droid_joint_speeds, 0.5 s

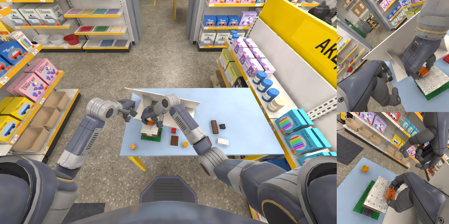R joints -18 29 -17 73 34 -74 -45, 454 106 880, 0 0 -100, 20 98 0, 25, tips 14 28 124, 24 67 125, 6 69 125, -10 43 56, -22 42 51. L joints 71 33 -84 113 27 -76 15, 464 201 953, 1 -1 -100, -98 19 -1, 24, tips 17 -20 107, 17 -74 108, 6 -44 74, -9 -41 66, -21 -39 60. Torso joints 663. Base. Head 0 56. Camera 105 2 1512, 56 0 -83, 0 -100 0

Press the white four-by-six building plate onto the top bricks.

[0.00, 0.04, 0.01, -0.06, 0.01, 0.02, -0.02, 0.89, 0.000, 0.000, 0.000, 0.000, 0.000, 0.000, 0.000, 0.000, 0.000, 0.000, 0.000, 0.000, 0.000, 0.000, 0.000, 0.00, 0.00, 0.00, 0.00, 0.00, 0.00, 0.00, 0.75, 0.000, 0.000, 0.000, 0.000, 0.000, 0.000, 0.000, 0.000, 0.000, 0.000, 0.000, 0.000, 0.000, 0.000, 0.000, 0.000, 0.000, 0.000, 0.000, 0.00, 0.00]
